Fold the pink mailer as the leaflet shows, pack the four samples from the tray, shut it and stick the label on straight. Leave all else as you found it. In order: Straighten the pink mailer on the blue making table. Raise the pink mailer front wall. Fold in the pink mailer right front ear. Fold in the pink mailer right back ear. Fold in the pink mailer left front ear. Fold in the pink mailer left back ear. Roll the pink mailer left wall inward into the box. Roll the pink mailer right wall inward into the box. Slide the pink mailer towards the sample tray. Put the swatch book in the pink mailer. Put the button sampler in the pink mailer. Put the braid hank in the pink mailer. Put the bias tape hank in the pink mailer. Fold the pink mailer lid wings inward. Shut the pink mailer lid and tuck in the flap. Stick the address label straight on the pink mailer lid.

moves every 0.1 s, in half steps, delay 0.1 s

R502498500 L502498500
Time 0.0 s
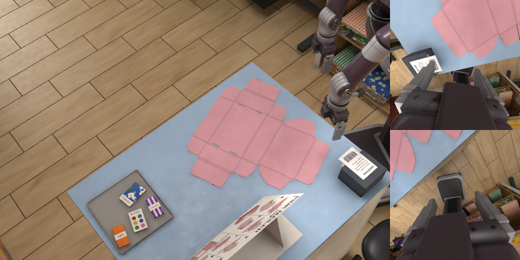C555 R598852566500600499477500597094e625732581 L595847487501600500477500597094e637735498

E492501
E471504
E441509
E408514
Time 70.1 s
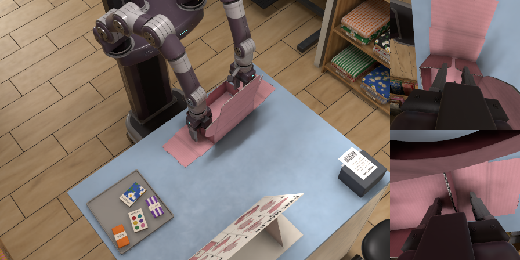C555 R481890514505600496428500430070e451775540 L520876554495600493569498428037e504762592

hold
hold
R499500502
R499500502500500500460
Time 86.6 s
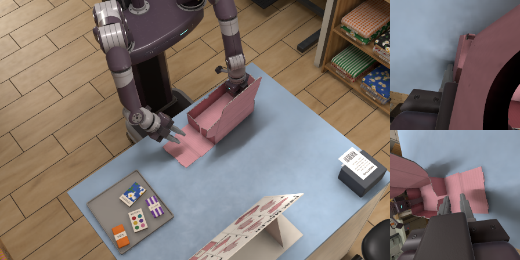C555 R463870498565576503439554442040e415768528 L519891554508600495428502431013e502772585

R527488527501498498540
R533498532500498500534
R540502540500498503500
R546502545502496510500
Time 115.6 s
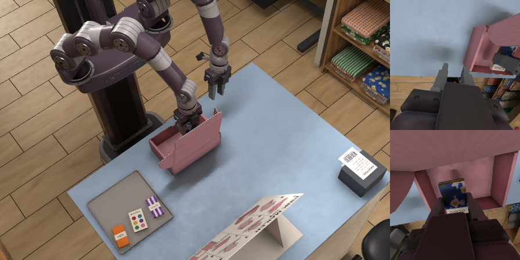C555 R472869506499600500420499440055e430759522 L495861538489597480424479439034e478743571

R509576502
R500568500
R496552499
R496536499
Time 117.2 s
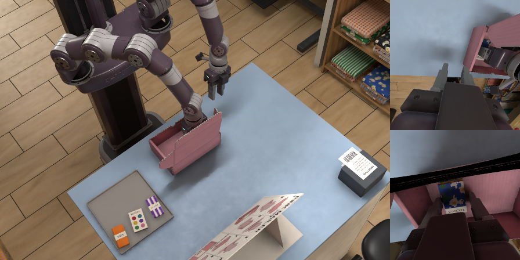C555 R475887507500600499420500439067e436774521 L494861537490598481424480438034e477743570

R494404498500500500496
R474422487
R451448471502502501500
R428472455
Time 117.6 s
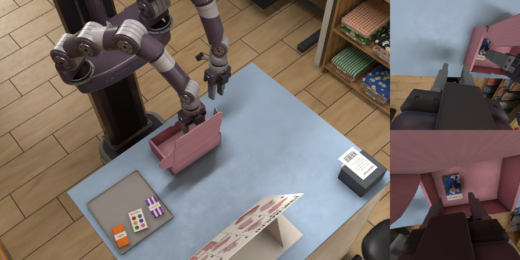C555 R473869506501600499420500439063e429760522 L494861538490598481424480438034e477743570

R413488448500502500500
R407494446
R407496446499502502500
R407496446499502502500
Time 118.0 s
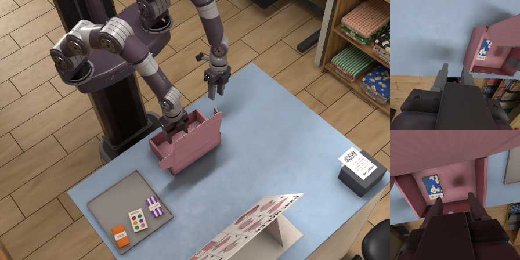C555 R456865495502600499420501441063e420752515 L494861537490598481424480438034e477743570

R407496446499502502500
R414498441497504500500
R420500433496506499500
R425502424496510499500
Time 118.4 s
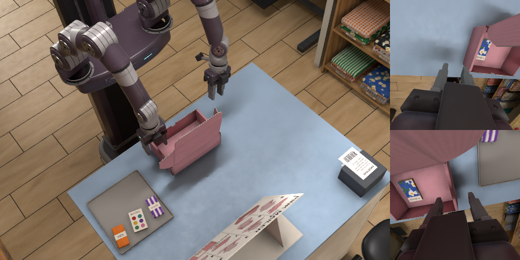C555 R437865482502600498418501442063e409748507 L494861537490598481424480438034e477743570

R434502419493512499500
R451506411491512498500
R467508404491512498500
R484510399491512498500
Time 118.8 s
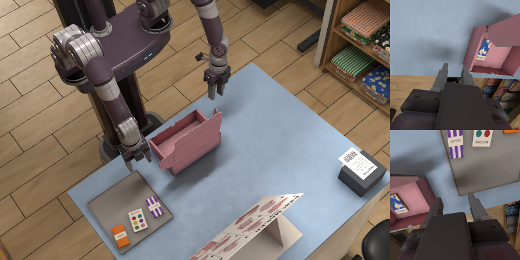C555 R424866464504600494414500449063e400750497 L494861537490598481424480438034e477743570

R495512395491512498500
R497512395493512497500
R497512392491512495500
R497512392490512497500
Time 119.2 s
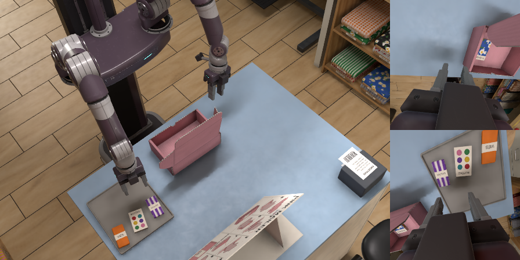C555 R423868441505599489410500457063e398759487 L494861537490598481424480438034e477743570

R498510401491512498500
R498506439494508498500
R499502479
hold
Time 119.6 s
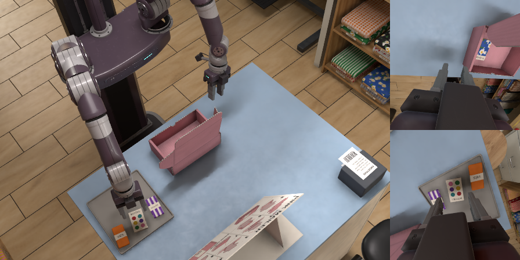C555 R423871422506599485407500464063e396770480 L494861537490598481424480438034e477743571

hold
R500530503 L500500503499500502500
R501560506 L503500503
R499568504
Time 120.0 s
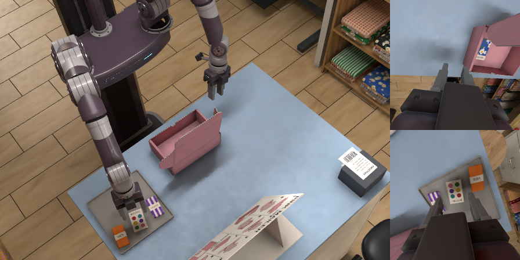C555 R423873422506598484407500464063e396772479 L494861537490597480424479438034e478743571

R499558502
R499544502
R500530503
R500516503
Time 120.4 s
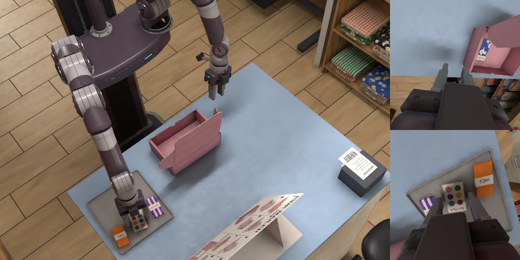C555 R423886422506599484407500464063e398782476 L495861537489597480424479438034e478743571

hold
hold
R497498503499502502460
R499498502499502502460
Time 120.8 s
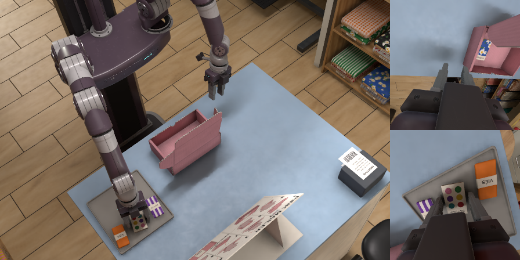C555 R423889422506598484407500464063e398784476 L495861537489597480424479438034e478743571

R499498502500500500460
R499498502500498500490
R499494502500500500490
R500480503498500499490
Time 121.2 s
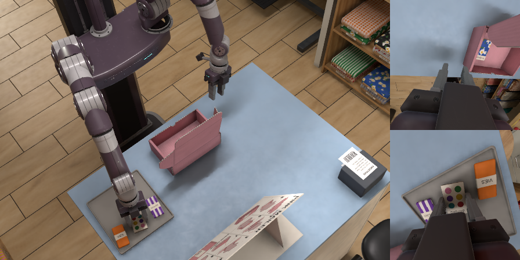C555 R423889422506598483407499464049e398784476 L495861537489597480424479438034e478743571

R500466503
R499458502500500500500
R499460502
R499474502
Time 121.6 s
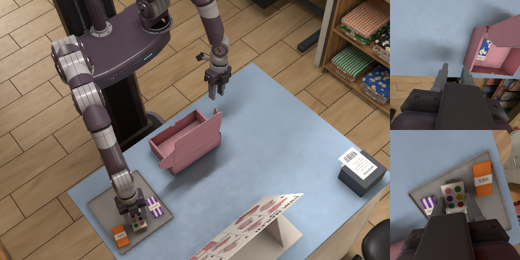C555 R423883422506598483407500464049e397779477 L495861537489597480424479438034e478743571

hold
L499500502
hold
hold
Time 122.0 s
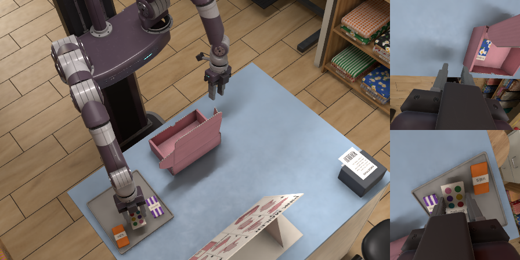C555 R423880422506598483407500464049e397776478 L495861537489597480424479438034e478743571

hold
R499466520500498500500 L497498503
R500438541500496500500
R502446571500492500500 L497496503
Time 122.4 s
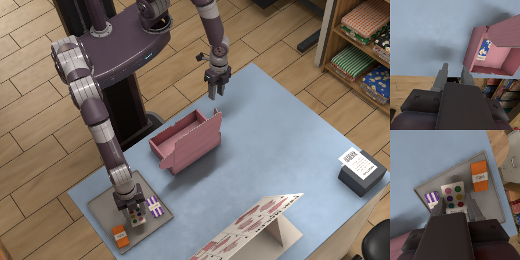C555 R423875424507598483407500463049e397773479 L494861537489597480424479438034e478743571

R501468598502490501500
R500478608503488500500
R499480610503488500500
R499482610503488500500
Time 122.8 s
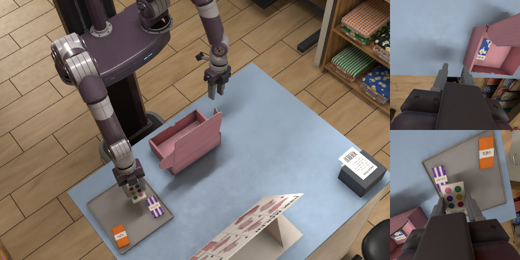C555 R423869444508598483410500456049e397758489 L494861538489597480424479438034e478743571

R503482611502488501500
R521482604502486501500
R539486598503486500500e532472546 Le500500500
R554488592503488500500
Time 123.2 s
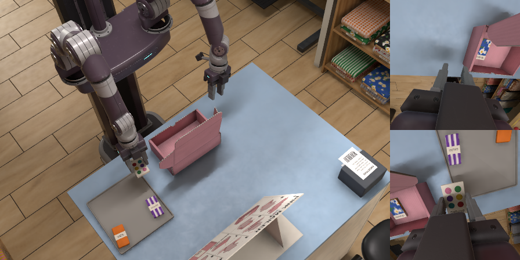C555 R425865467509598484415499448049e400748500 L494861538489597480424479438034e478743571

R566492587501488498500
R577498577501490498500
R585506566501494498500
R586518556501496498500
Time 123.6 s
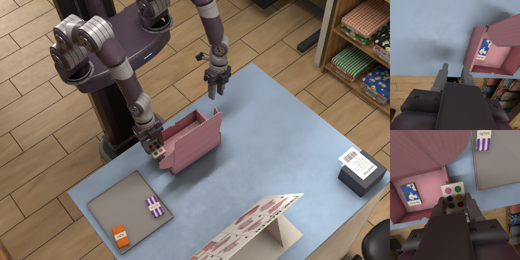C555 R440864484510598485419499442049e408746511 L494861538489597480424479438034e478743571

R579530546501496498500
R556554530
R531576515
R513578506
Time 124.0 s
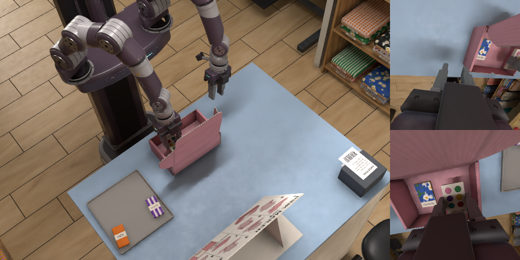C555 R455873493510599486420499440049e420754516 L494861538489597480424479438034e478743571

R502572504
R497554503
R499536502
R497516500
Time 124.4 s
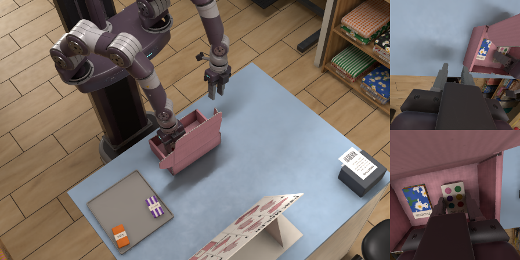C555 R456888493510598486420500440049e425767514 L494861538489597480424479438034e478743571

R497504500
hold
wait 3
R496498499 L497498500
hold
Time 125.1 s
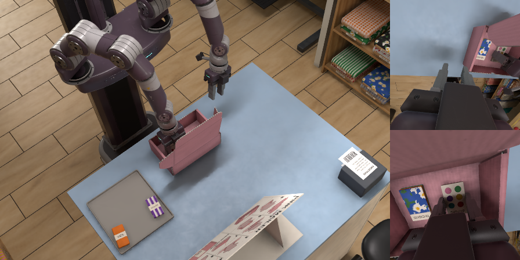C555 R456889493510598486420500440049e425769514 L494861538489597480424479438034e478743571

hold
hold
R499498502500500500513
hold
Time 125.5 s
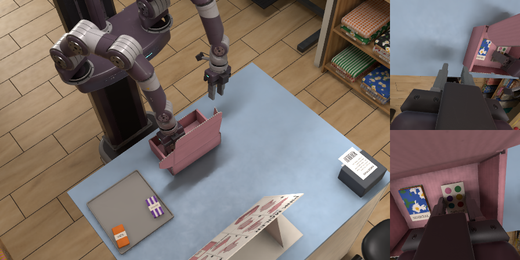C555 R456889493510598486420500440049e425769514 L494861537489597480424479438034e477743571

hold
R499492502
R499468502
R497440500
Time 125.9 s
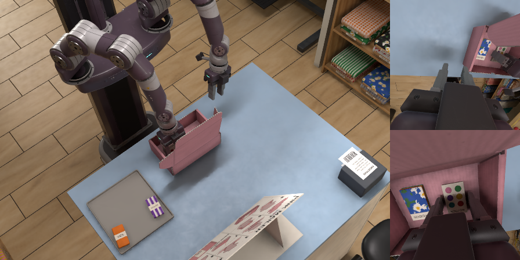C555 R456888493510598486420500440062e425769514 L494861537489597480424479438034e477743571

R497416500
R494406498502498501532
R472424487503494503500
R445450473502490504500
